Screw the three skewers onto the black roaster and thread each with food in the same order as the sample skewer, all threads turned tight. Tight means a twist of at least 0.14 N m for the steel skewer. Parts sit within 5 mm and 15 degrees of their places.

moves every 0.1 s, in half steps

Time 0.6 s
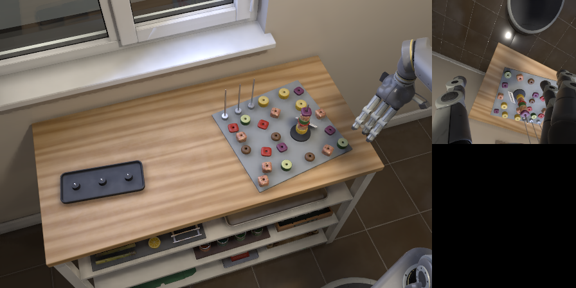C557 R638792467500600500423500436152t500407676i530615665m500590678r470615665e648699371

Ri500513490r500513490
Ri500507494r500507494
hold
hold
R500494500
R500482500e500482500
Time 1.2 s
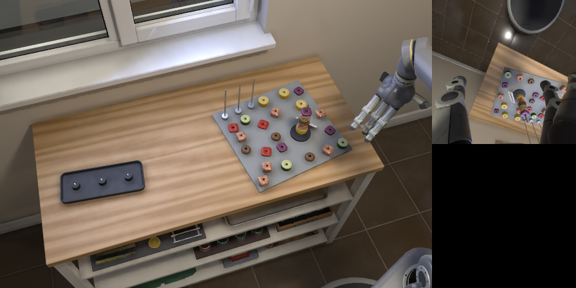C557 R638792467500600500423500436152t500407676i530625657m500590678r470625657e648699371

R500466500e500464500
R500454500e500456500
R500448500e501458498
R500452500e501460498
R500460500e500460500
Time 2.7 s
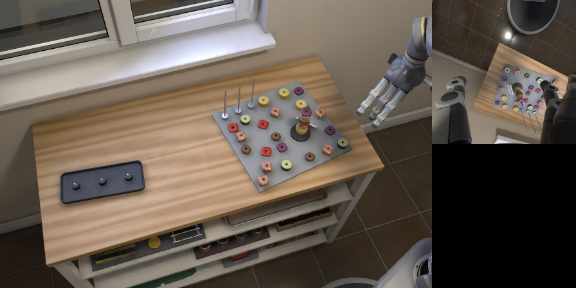C557 R638772467500600500424500435152t500407676i530625657m500590678r470625657e647679371

B500500519
B500500530
R496498499 B500500540
B500500550
R498500499 B500500558
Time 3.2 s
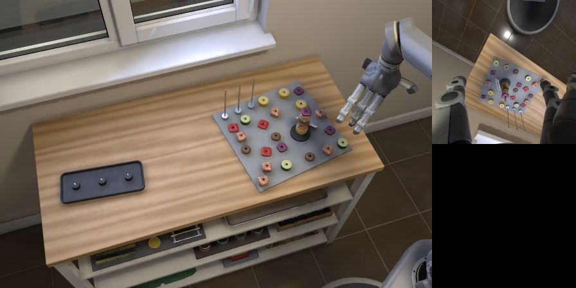C557 R619772463500600500432500426152t500407676i530625657m500590678r470625657e641679369

R498500499 B500500565
B500500570
B500500574
B500500576
B500500576
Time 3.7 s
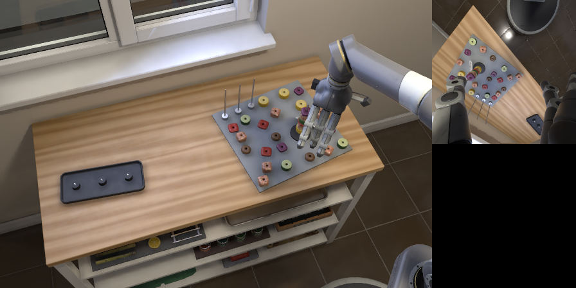C557 R582772446500600500455500411152t500407676i530625657m500590678r470625657e628679362

B500500574
B500500570
B500500565
B500500558
B500500550
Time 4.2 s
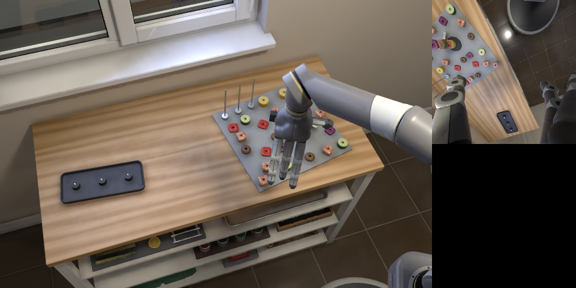C557 R550772420500600500482500402152t500407676i530625657m500590678r470625657e618679353

B500500541
B500500530
R501500502 B500500519
B500500509
R501500502 B505500502
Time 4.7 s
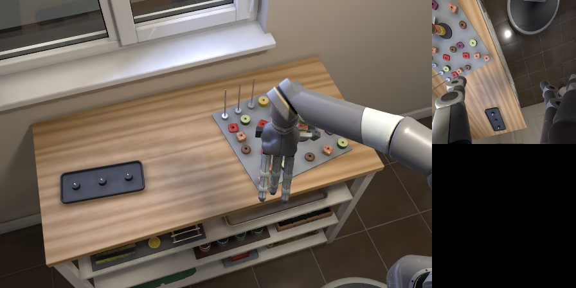C557 R542772410500600500490500401152t500407676i530625657m500590678r470625657e615679348

B513500501
B523500503
R496502499 B533500506
B541500507
B549500508
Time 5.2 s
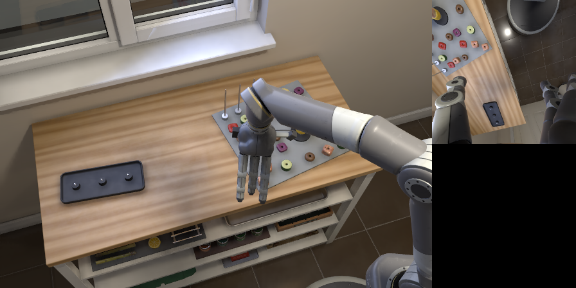C557 R524772410500600500492500400152t500407676i530625657m500590678r470625657e601679349

B555501510
B560501511
B564501510
B566501510
B566501511
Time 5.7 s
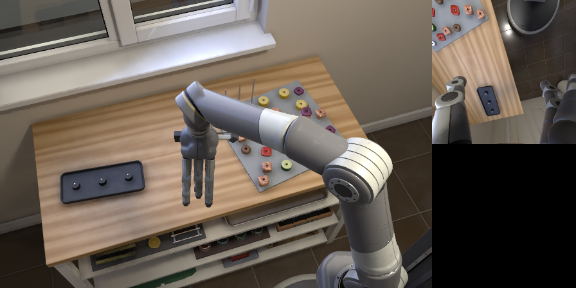C557 R489772407500600500496500400152t500407676i530625657m500590678r470625657e566679349

B565501511
B562501510
B558500509
B552500508
B545500509
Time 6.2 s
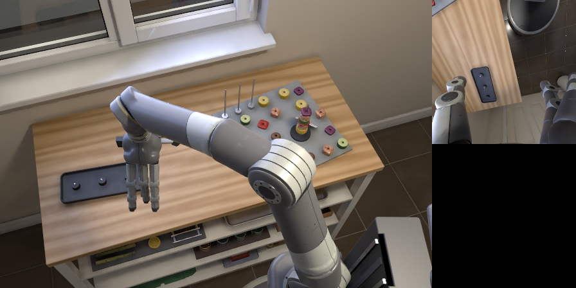C557 R449772403500600500500500400152t500407676i530625657m500590678r470625657e531679348

B537500507
B527500505
B518500504
B508500502
hold
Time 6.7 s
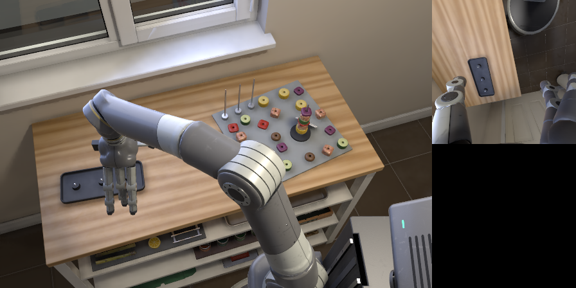C557 R437772401500600500501500400152t500407676i530625657m500590678r470625657e517679347

hold
hold
hold
hold
hold
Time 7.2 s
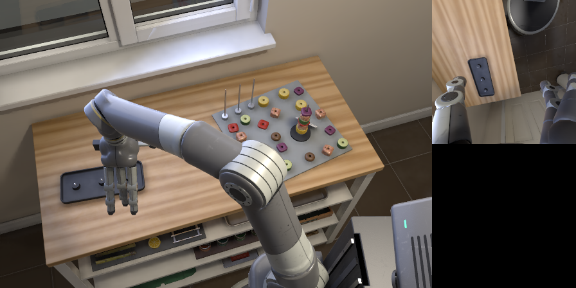C557 R438772401500600500501500400152t500407676i530625657m500590678r470625657e518679347

B500500499
B501500493
B503500484
B505500475
B506500467
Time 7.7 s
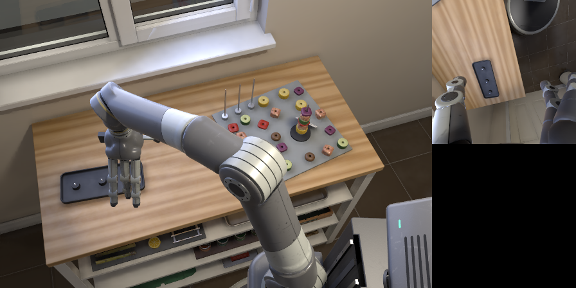C557 R441772408500600500495500400152t500407676i530625657m500590678r470625657e517679349

R501500502 B507500458
B509500450
B510499444
B511499438
B512499433
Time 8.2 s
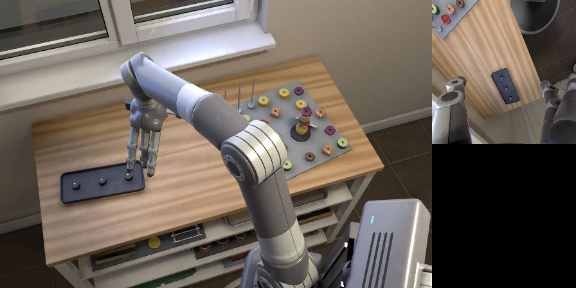C557 R454772430500600500477500403152t500407676i530625657m500590678r470625657e518679359

B513499429
R501500502 B514499425
B514499422
B514499421
B514499421
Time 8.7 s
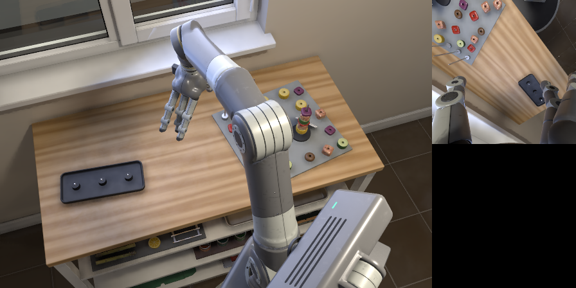C557 R486772461500600500447500415152t500407676i530625657m500590678r470625657e523679372

B514499422
B514499423
B513499426
B512499431
B511499435
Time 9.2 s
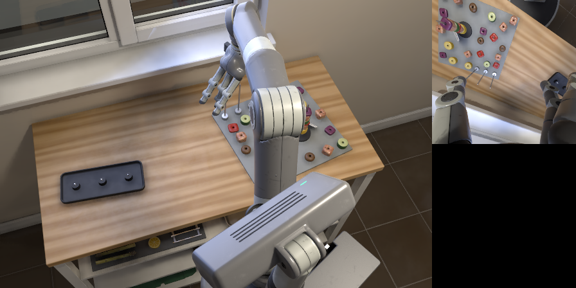C557 R521772479500600500425500434152t500407676i530625657m500590678r470625657e531679383

R498500499 B511499441
R498500499 B510499447
B508499455
B507499462
B505499471
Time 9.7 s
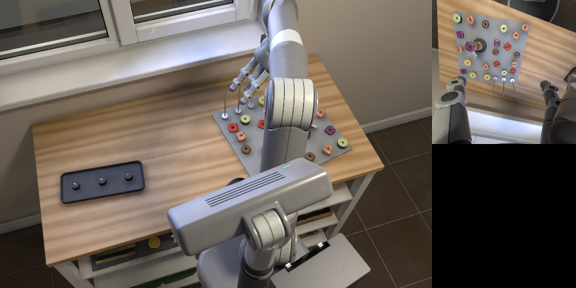C557 R543772485500600500415500447152t500407676i530625657m500590678r470625657e538679389

R498500499 B503499480
B502499488
R496498499
hold
R500500500
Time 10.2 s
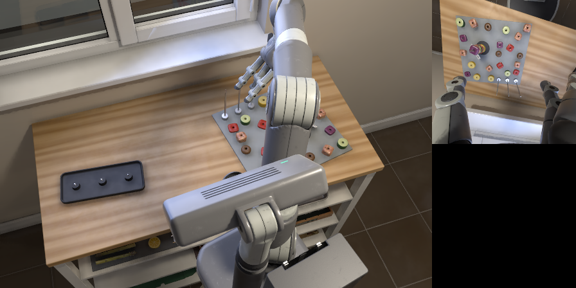C557 R548772485500600500413500451152t500407676i530625657m500590678r470625657e539679390

hold
hold
hold
R486510504500504500500t500502500m500498500 B500500500
R471522508500508500500t500511500m500489500
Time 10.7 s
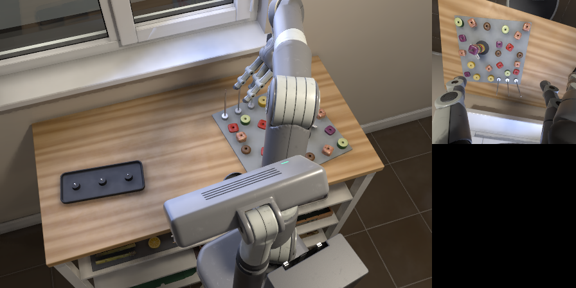C557 R546774486500600500412500453152t500409676i530625657m500588678r470625657e539679390

R452538516499514502500t500512500m500488500
R438550520499522504500t500510499m500490499
R425562525499534504500t500508499m500490499
R413570530498542506500t500507500m500489500
R408572531498544506500t500507500m500488500
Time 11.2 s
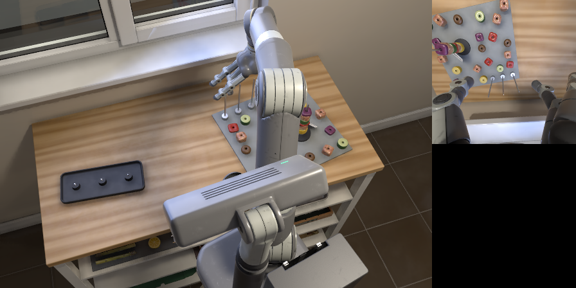C557 R526790493496600498402496481121t500425676i530625657m500569678r470625657e535684400

R411570529500542506500t500507500m500488500
R421562524503534505500t500507500m500488500
R434550519503526505500t500508500m500488500
R454536516501516504500t500508499m500488500
R470524512501508502500t500509499m500488500
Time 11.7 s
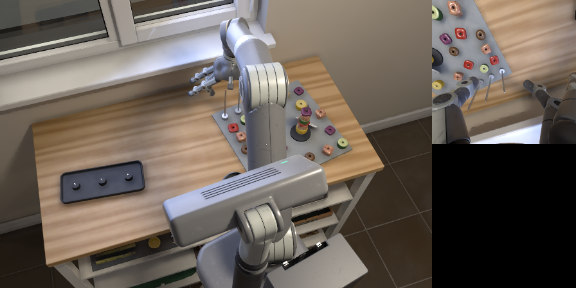C557 R509804499493600499400493507094t500434676i530625657m500552678r470625657e527692411

R486512506t500509500m500488500
R496502499502502501500t500510500m500488500
Rt500510500m500488500
Rt500510500m500488500
Rt500511500m500488500
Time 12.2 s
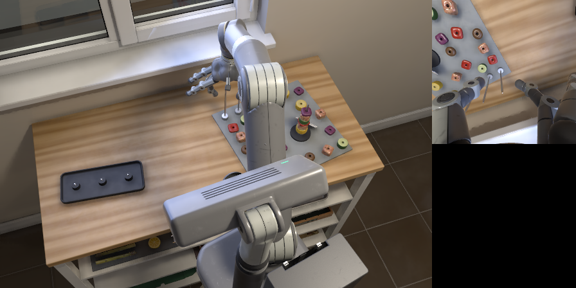C557 R507805499493600501401492509060t500449676i530625657m500532678r470625657e526692411

Rt500512500m500488500
R500500500t500512500m500495500
Rt500512500m500495500
Rt500512500
Rt500512500
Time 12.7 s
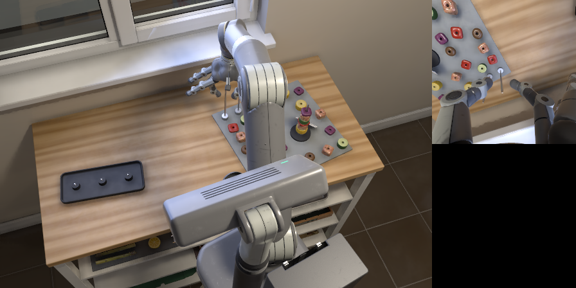C557 R507805500492600501401492509033t500466676i530625657m500522678r470625657e526693411

Rt500512500
Rt500504499i500498502m500493498r500498502
Rt500502500i500500501m500499500r500500501
R499514504500502500500t500503499m500497499
R500534508500504500500t500508498i500497503m500492497r500497503
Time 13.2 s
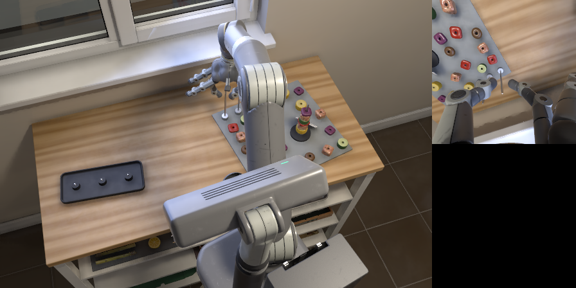C557 R507806500492600501401492509022t500473676i530625657m500519677r470625657e526693412

R500558515500506500500t500500501i500500499m500502500r500500499
R500574521500510500500t500501501i500501499m500505502r500501499
R501572525500510500500
R501558525502506501500t500502500m500500501
R503540526t500505500m500495500
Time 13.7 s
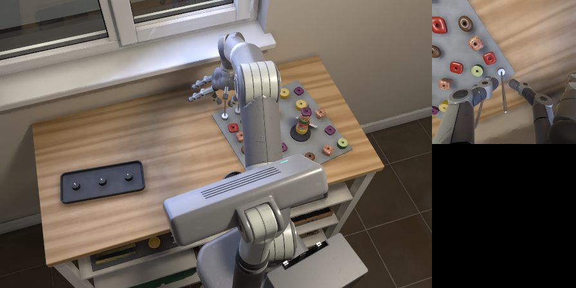C557 R507824506493600501402493517021t500476676i530625657m500520678r470625657e525703422

R504526524t500505500
R502514515t500505500m500495500
Rt500505500m500495500
R500498500t500505500m500495500
Rt500505500m500495500
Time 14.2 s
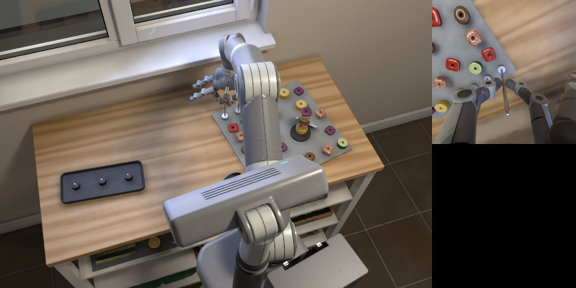C557 R508828509493600501402492517004t500484676i530625657m500512678r470625657e525706425

R500500500500502500500t500505500m500495500
R500500500t500502499m500496498
Rt500507497i500497503m500488494r500497503
R500490500t500512494i500493506m500480490r500493506
R500476500t500514493i500493506m500478489r500493506
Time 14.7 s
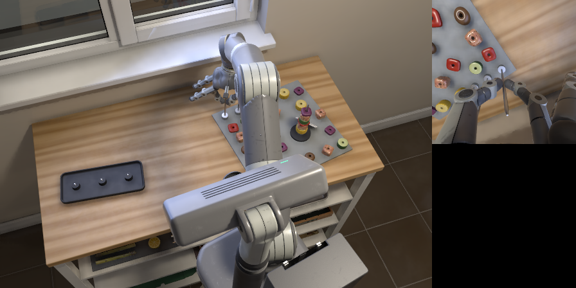C557 R508826509493600501402492517000t500486675i530620661m500510678r470620661e525706425

R491470493500496500500t500515493i500492506m500478489r500492506
R481476484500492500500i500492506r500492506
R462484471500486500500t500514494i500492506r500492506
R445488458500476500500i500492505r500492505
R425490440500464500500i500492505r500492505
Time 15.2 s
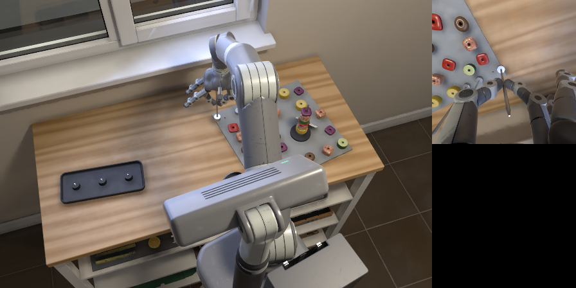C557 R498821501492600501400492502000t500487675i530608670m500510678r470608670e523701420

R410490429498452499500
R403492423498442499500i500494503r500494503
R400496420500436500500
R400496420500430500500i500495502r500495502
R400496420498426499500i500495502r500495502
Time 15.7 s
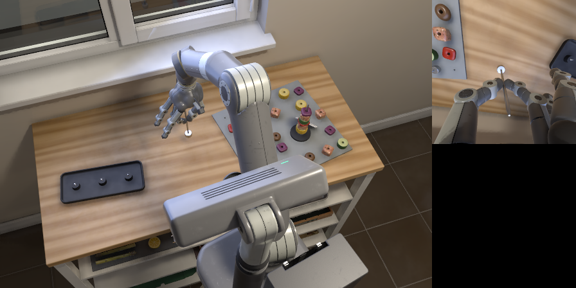C557 R473819482493600497414493450000t500487675i530600674m500510678r470600674e516695412

R399496422498426499500i500495502r500495502
R399496422500426500500
R400498420499428502500e460502487
R400500420498432501500
R400498420498436499500
